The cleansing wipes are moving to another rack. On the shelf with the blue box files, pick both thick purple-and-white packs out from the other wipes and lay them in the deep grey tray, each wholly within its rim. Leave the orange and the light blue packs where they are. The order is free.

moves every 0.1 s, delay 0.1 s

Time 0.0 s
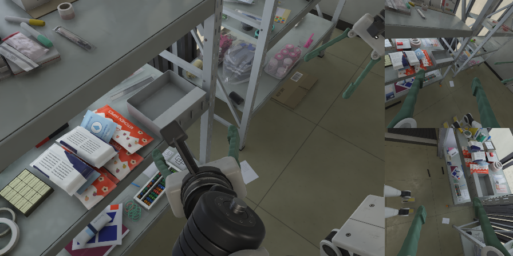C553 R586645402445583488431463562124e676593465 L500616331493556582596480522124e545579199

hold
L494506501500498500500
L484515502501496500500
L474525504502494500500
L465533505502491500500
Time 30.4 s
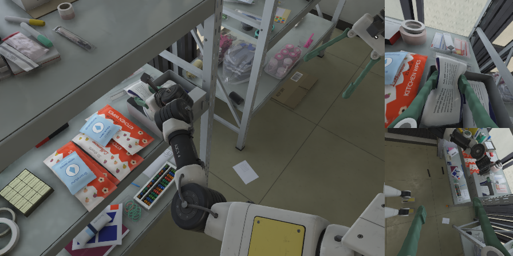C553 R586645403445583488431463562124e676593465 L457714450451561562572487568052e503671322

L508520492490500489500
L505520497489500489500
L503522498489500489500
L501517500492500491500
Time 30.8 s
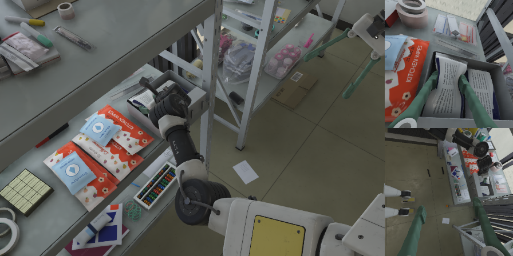C553 R586645402446583488431463562124e676593465 L459723447462576553570487570052e506667332

L500514500494500494540
L500507500497500497500
L501503500
L501502500
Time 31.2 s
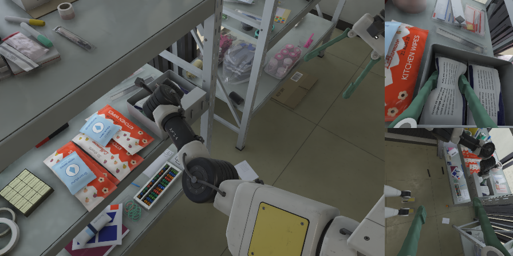C553 R586645402445583488431463562124e676593465 L460727447468582547569486571065e509663337

L502500501
L500500500
hold
hold
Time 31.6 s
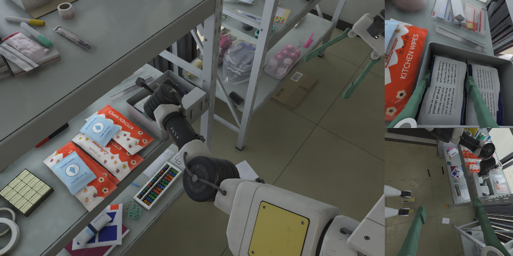C553 R586645402445583488431463562124e676593465 L460728448468582547569486571092e509663338

hold
hold
L499491499501499504500
L500482498503499509500
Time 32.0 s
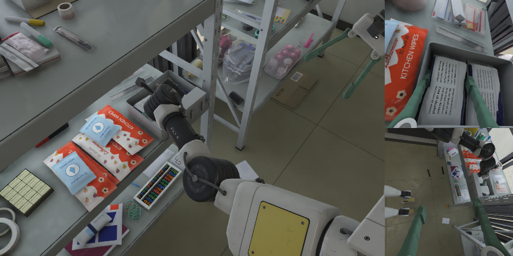C553 R586645402445583488431463562124e676593465 L460727448467582547569486571092e509663337

L501473497504498514500
L503468496505498517503
L511467494505498516500
L520470490505499512509
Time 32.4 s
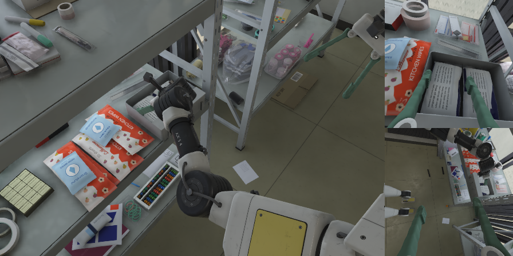C553 R586645402445583488431463562124e676593465 L462713446447568551568498573095e504669326

L531472485504499508500
L539475481503500505506
L542477480503500504500e506521487
L539479482502500503503e510522492
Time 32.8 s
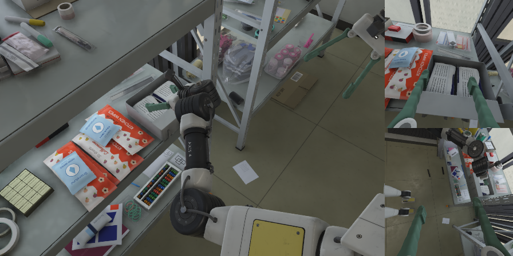C553 R586645402445583488431463562124e676593465 L475703439442560555568500573107e503675318

L530484486501500502500e510517497
L519488492e508510500
L510496496e505506501
L503499499500499500500e502502501
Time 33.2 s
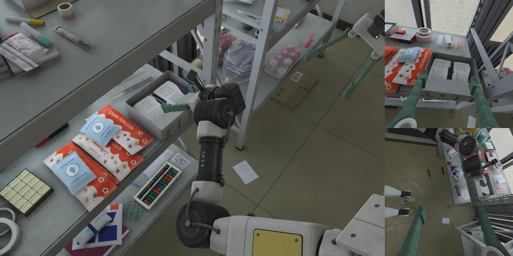C553 R586645402445583488431463562124e676593465 L487697434440557556568500573110e506680317

hold
L500501501500500500500
hold
L499500500
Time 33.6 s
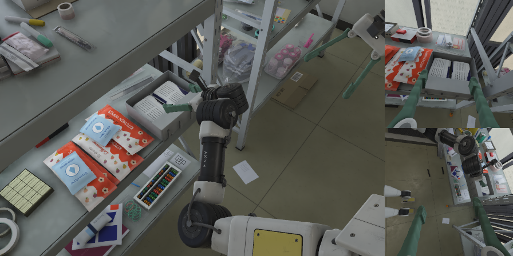C553 R586645402445583488431463562124e676593465 L487697434440557556568500573110e506680317

hold
hold
hold
hold
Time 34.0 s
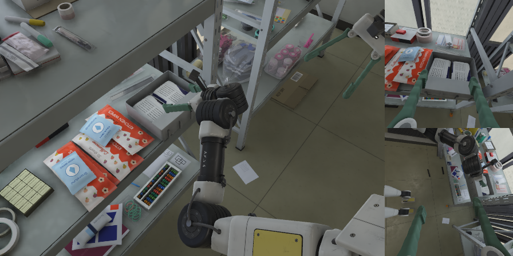C553 R586645402445583488431463562124e676593465 L487697434440557556568500573110e506680317

hold
hold
hold
hold
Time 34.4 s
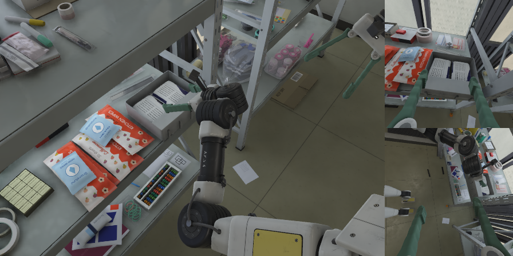C553 R586645402445583488431463562124e676593465 L487697434440557556568500573110e506680317

done
